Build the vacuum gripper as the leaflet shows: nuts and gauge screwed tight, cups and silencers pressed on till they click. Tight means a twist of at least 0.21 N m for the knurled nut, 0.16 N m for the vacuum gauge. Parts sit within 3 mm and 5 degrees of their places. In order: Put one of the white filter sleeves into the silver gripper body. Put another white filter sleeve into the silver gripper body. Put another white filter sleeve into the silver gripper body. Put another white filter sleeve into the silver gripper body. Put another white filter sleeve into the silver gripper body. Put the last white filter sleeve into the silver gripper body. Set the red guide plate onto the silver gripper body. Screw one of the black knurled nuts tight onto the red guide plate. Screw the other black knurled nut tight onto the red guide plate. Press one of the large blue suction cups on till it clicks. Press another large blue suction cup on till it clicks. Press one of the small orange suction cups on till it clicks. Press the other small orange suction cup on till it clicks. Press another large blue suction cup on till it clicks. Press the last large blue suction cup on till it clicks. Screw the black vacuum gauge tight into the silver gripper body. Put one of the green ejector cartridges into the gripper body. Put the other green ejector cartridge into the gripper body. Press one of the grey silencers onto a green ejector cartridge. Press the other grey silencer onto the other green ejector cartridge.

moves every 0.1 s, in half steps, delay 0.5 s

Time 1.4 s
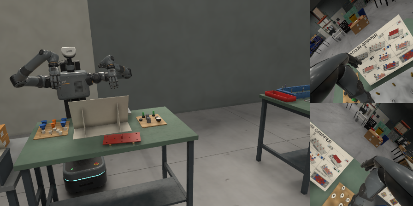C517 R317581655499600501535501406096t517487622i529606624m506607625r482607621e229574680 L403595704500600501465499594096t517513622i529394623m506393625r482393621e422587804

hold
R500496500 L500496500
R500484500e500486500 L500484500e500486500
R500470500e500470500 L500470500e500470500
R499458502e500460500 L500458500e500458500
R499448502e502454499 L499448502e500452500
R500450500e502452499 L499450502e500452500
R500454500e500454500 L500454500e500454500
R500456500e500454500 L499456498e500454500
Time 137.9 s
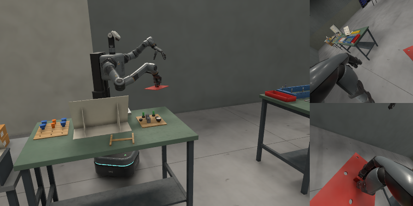C517 R492620798500600500547500588002t517537623i524556624m506556624r486543556e412599730 L504564888499600500403499523096t517513622i529394623m506393625r482393621e431555959

B500500415
B500500417
B500500418
B500500421
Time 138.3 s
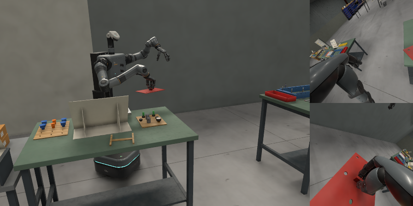C517 R474620765500600500571500571002t516537623i524556624m506556624r486543556e373599723 L512564847499600501413499550096t517513622i529394623m506393625r482393621e465555933

B499500424
B499499426
B500499429
B500499433
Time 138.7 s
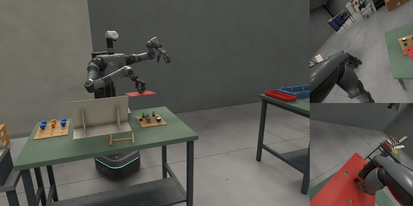C517 R454620744500600500585500553002t516537623i524556624m506556624r486543556e350599725 L509564816499600501427499568096t517513622i529394623m506393625r482393621e481555914

B500499437
R501496502 B500499441
B500499444
R501496502 B500499448
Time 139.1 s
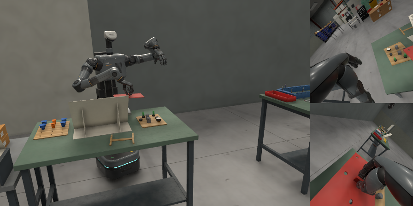C517 R430621728500600500595500532002t516537623i524556624m506556624r486543556e324599733 L499564785500600501444499583096t517513622i529394623m506393625r482393621e494555887

B500499453
L501500502 B499499458
B499499464
R503496503 B500499467
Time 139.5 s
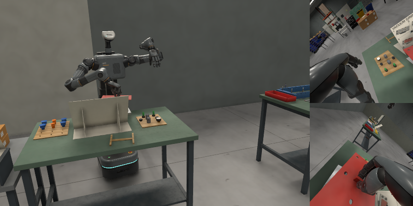C517 R406620718500600500599500513002t516537623i524556624m506556624r486543556e304599744 L486564761500600501461499592096t517513622i529394623m506393625r482393621e501555862

B500499473
R500498500500498500500 B500499478
R500498500 L502500501 B500499484
R502496501 B500499489
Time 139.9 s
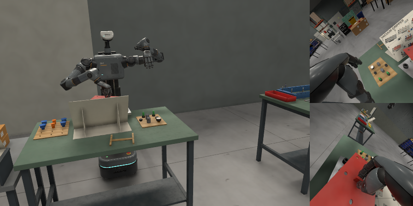C517 R386620714500600500600500497002t516537623i524556624m506556624r486543556e288599757 L471564744500600501477499597096t517513622i529394623m506393625r482393621e502556840

L503498503 B499499495
hold
hold
hold
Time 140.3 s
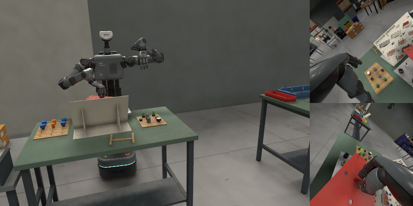C517 R377620714500600500600500490002t516537623i524556624m506556624r486543556e283599762 L464564737500600501484499599096t517513622i529394623m506393625r482393621e502555832

hold
R500476500 B500500500
R502460499500498500500
R514470492500488500500
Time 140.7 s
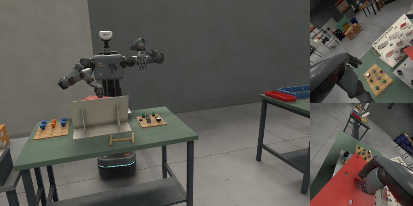C517 R375620714500600500599500488002t516537623i524556624m506556624r486543556e282599764 L462564735500600501486499599096t517513622i529394623m506393625r482393621e502556829

R527500484500476500500t504522491
R535530475500470500500
R537552471500466500500
R534558474500468500500
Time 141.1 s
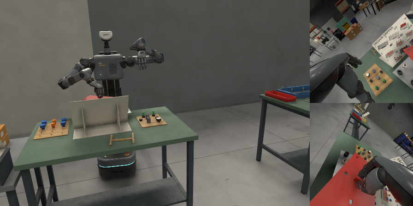C517 R375619714500600500599500488002t516537623i524556624m506556624r486543556e282598764 L462564735500600501486499599096t517513622i529394623m506393625r482393621e502556829

R531550477500472500500
R526542482498476499500
R521534486498480499500
R516528489500484500500
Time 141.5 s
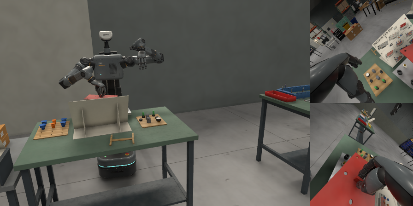C517 R379618711500600500600500503002t517537623i524556624m506555624r486543556e288597758 L462564735500600501486499599096t517513622i529394623m506393625r482393621e502556829

R512520492500488500500
R507510496
hold
hold
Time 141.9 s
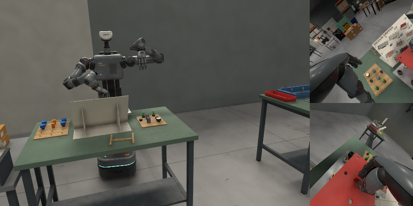C517 R387630705500600500597500525002t517537623i524556624m506555624r486543556e299597754 L462564735500600501486499599096t517513622i529394623m506393625r482393621e502556829

R499496502
R497498505
R492502517499498498500
R484506532500498494500
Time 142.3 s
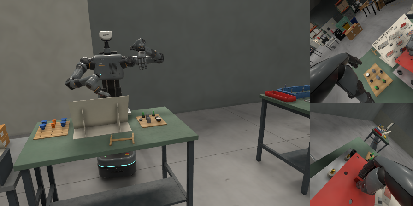C517 R389636703500600501594500534002t517537623i524556624m506555624r486543556e304597752 L462564735500600501486499599096t517513622i529394623m506393625r482393621e502556829

R481510541502498493500
R482508539504498493500
R488504524
hold
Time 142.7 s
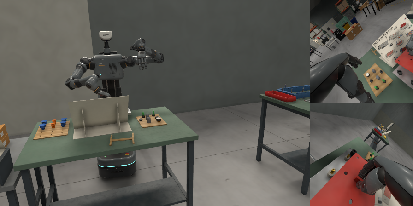C517 R389636704500600500594500534002t517537623i524556624m506555624r486543556e304597753 L462564735500600501486499599096t517513622i529394623m506393625r482393621e502556829

hold
hold
hold
R500496500
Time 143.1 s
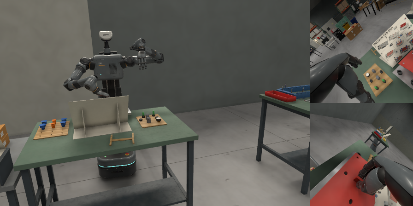C517 R385638712505600502593494535002t517537623i524556624m506555624r486543556e296602758 L462564735500600501486499599096t517513622i529394623m506393625r482393621e502556829

R502498499500502500500
R502502499
R501506502
R500506500
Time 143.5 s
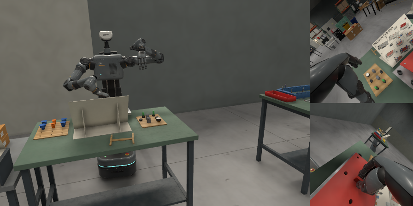C517 R385638712505600502593494535002t517537623i524556624m506555624r486543556e296602758 L462564735500600501486499599096t517513622i529394623m506393625r482393621e502556829

R500506500
R500508500
R499508502
R499508502
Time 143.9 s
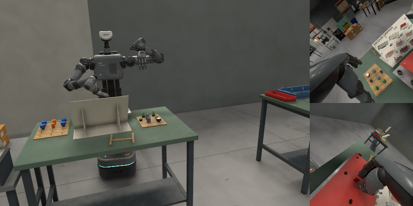C517 R386638712505600502594494534002t517537623i524556624m506555624r486543556e296602758 L462564735500600501486499599096t517513622i529394623m506393625r482393621e502556829

R500508500
R500506500
R501506502
R501508502
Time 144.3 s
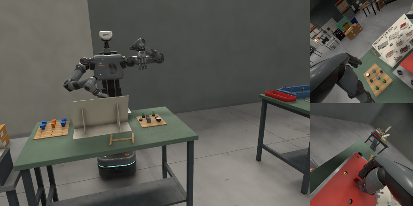C517 R386641712505600502594494534002t517537623i524556624m506555624r486543556e297603759 L462564735500600501486499599096t517513622i529394623m506393625r482393621e502556829

R500508500
R500506500
R501506502
hold
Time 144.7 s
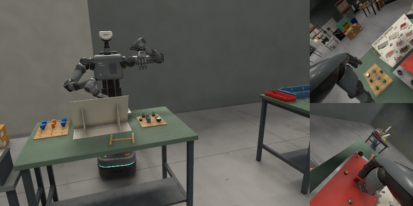C517 R386643712505600502594494534002t517537623i524556624m506555624r486543556e297604759 L462564735500600501486499599096t517513622i529394623m506393625r482393621e502556829

R500498500
R500498500500500500500
hold
hold
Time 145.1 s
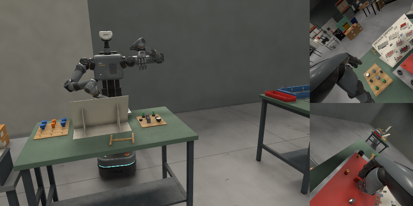C517 R386645712505600502594494534002t517537623i524556624m506555624r486543556e297604759 L462564735500600501486499599096t517513622i529394623m506393625r482393621e502556829

hold
hold
hold
hold
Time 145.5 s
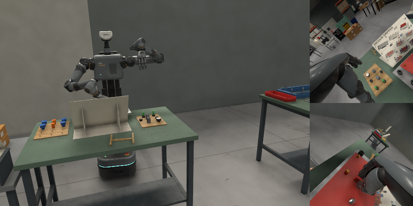C517 R386645712506600502594494534002t517537623i524556624m506555624r486543556e297604760 L462564735500600501486499599096t517513622i529394623m506393625r482393621e502556829

Lr501511502
Lr504542495
Lr505564468
Lr504554450
Lr501527455
hold
Lr500501492
Rt502521491 Lm500501500r500499494
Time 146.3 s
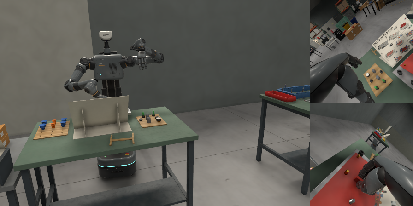C517 R386645712506600502594494534002t517537623i524556624m506555624r486543556e297604759 L462564735500600501486499599096t517513622i529394623m506393625r484419621e502556829

Rt501511497i500494498m500495498 L498514494t500494502i499506501m500506500r500499496
Rt500499500i500501500m500501500 L497536482500504500500t500489502i499511501m500512500
R500498500 L497560470500506500500t500488502i499511501m500512500
R500496500t500499500i500502500m500502500 L497576459500506500500t500489500i499512500m500512500
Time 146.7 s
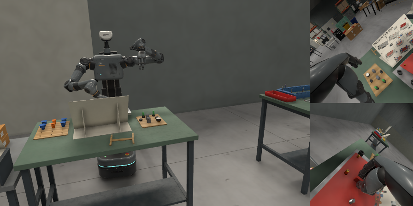C517 R386645712506600502594494534002t517537623i524556624m506555624r486543556e297604760 L462564735500600501486499599096t517513622i529394623m506393625r487461572e502556829

Rt500498500i500502500m500502500 L495586454498506501500t500490500i499512500m500512500
R500496500t500497500i500503500m500503500 L495592454498508501500t500491500i499511500m500512500
Rt500491500i501509500m500509500r500499504 L495594454498508501500t500489500i499511500m500512500
R500496500t500490500i501511500m500512500r500498506 L494594452498508501500t500489500i500505500m500505500
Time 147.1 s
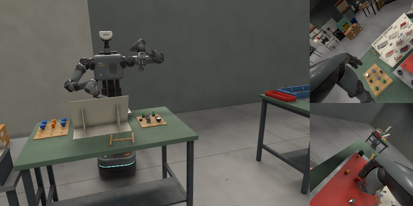C517 R386645712506600502594494534005t517536623i524557625m506557624r486543556e297604759 L462569733500600501488499599088t517506624i528403625m506401625r487460567e502557829

R498486501r500497507 L494594452498508501500t500491500i500505500m500505500
R498468499500502500500t500495500r500499506 L494594452498508501500t500499500
R487456485500510500500i500502500r500500504 L492594452498508499500t501488498i499510499m500510498r500500497
R471454465501520502500r500500503 L492594452499508498500t500498500i500502500m500502500r500500499
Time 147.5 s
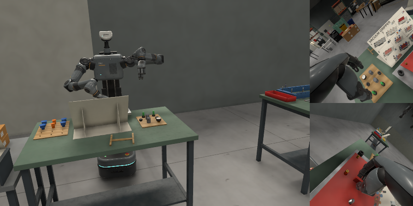C517 R386644712506600502594494534009t517533623i525559625m506559624r486543556e297604759 L461586724500600501492499600064t517495624i527415625m506414625r487460567e502560826

R458464450501528502500 L492594452498508501500t500488498i500506499m500506499r500500499
R452472443501534502500r500500501 L494594452498508501500t499504500i500497500m500497501r500500501
R450476442501536504500 L494594452498508501500r500500501
R452476441501536504500 L494592452498508501500
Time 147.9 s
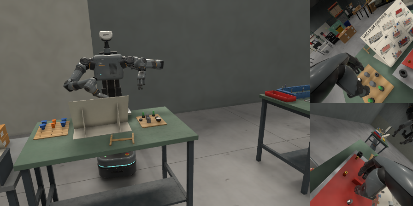C517 R386641712506600502594494534029t517524623i526570625m506570624r487540564e296603759 L460606714500600501498499600047t517485624i526422625m506421625r487460567e500572819

R452478441499536502500 L495588456498506499500
R452478441499534502500 L495580460498506499500
R455480446499532502500 L494568466
R461482451499530502500 L497558474498504501500
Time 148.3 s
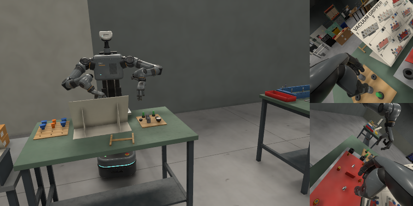C517 R376632700504600501599496511031t517523623i526571625m506571624r487540567e291599758 L459629702500600501505499600036t517478623i526426624m506426624r487460566e494587809

R465486458499526502500 L499548482
R471488463499522502500 L501536489
R477496471499516502500 L499524496
R484506482500512500500 L500510500
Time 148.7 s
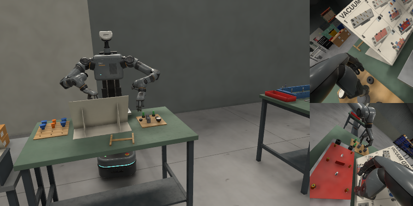C517 R366627687502600500599498485031t517523623i526571625m506571624r487540567e289596758 L458647693500600501510499599043t517483623i526424624m506424625r487460566e488595802

R491508490
hold
R500500500
hold
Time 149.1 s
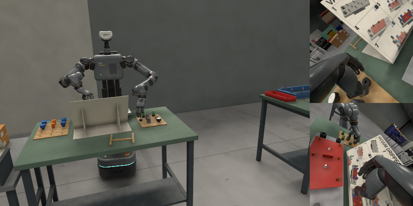C517 R359625678500600500594500467031t517523623i526571625m506571624r487540567e288593757 L458657690500600500511500599043t517483623i526424624m506424625r487460566e484598800

hold
L502508499
L506524498
L508532500502502499500
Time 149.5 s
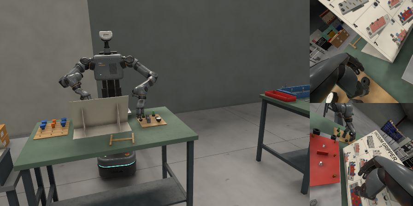C517 R357626676500600500593500463031t517523623i526571625m506571624r487540567e288594757 L458657690500600500511500599043t517483623i526424624m506424625r487460566e484599800

L506530500
L500518500
hold
hold
L500500500t500499500m500501500
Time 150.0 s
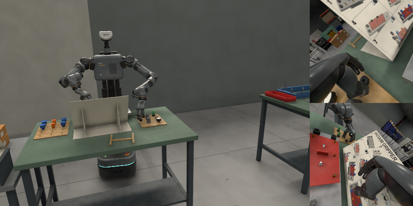C517 R357626676500600500593500463031t517523623i526571625m506571624r487540567e288594757 L459662690500600500512500599043t517483623i526424624m506424625r487460566e483600800

Lt500494500i499505500m500506500
Lt500488500i499511500m500512500
Lt500489500i499511500m500512500
Lt500499500i500500501m500501500
Lt501496499i500500499m500501499r500500499
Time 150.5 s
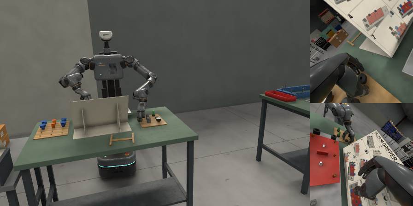C517 R357626676500600500593500463031t517523623i526571625m506571624r487540567e288594757 L459664690500600501512499599043t517483623i526424624m506424625r487460566e483601800

Lt501491498i500502499m500504498r500500497
Lt501487497i499507498m500507497
Lm500507498r500500497
Lm500507498r500500497
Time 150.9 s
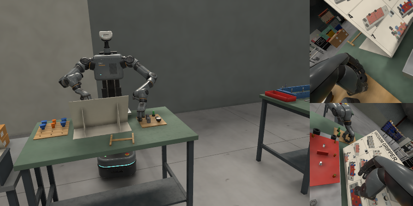C517 R357626676500600500593500463031t517523623i526571625m506571624r487540567e288594757 L459664689500600501512499599025t517474624i525434625m506433625r487460566e483601799

Lt500494499i500502500m500505499
Lr500500497
Lr500500497
hold
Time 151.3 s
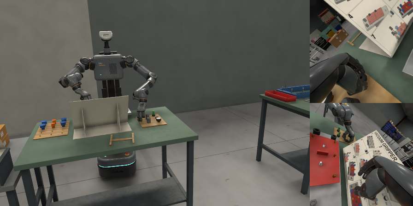C517 R357626676500600500593500463031t517523623i526571625m506571624r487540567e288594757 L459664689500600501512499599022t517471623i525434624m506433624r487460564e483601799

L499486502r500499497
L499466502
L484450511500496500500t500492498i500503499m500506498
L462442526500494500500e517486516
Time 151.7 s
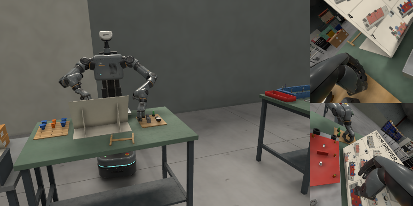C517 R357626676500600500593500463031t517523623i526571625m506571624r487540567e288594757 L459664689500600501512499599022t517472623i525434624m506433625r487460560e483601799

L442442538500490500500r500498499e514492519
L428446546500488500500t500490498i500504499m500507498
L420450546500488500500t500489497
L417452543500488500500t501488497i500505499m500508497
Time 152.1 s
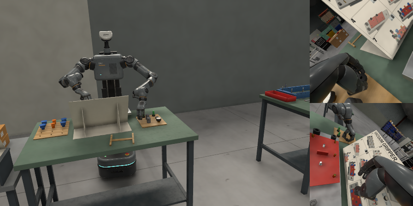C517 R357626676500600500593500463031t517523623i526571625m506571624r487540567e288594757 L457658690500600500511500599022t517472623i525434624m506433625r487459557e484599801

L413458538502488499500
L408466535502486499500
L401474531500486500500
L398482527500486500500e454524457
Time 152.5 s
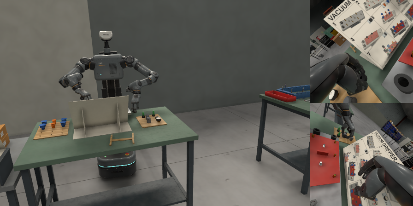C517 R357626676500600500593500463031t517523623i526571625m506571624r487540567e288594757 L443645699500600500503500600022t517472623i525435624m506434625r486457556e486599804

R500500500500502500500 L398488521502486499500
L396492513502484499500
L396494507501484502500
L395496505500486500500
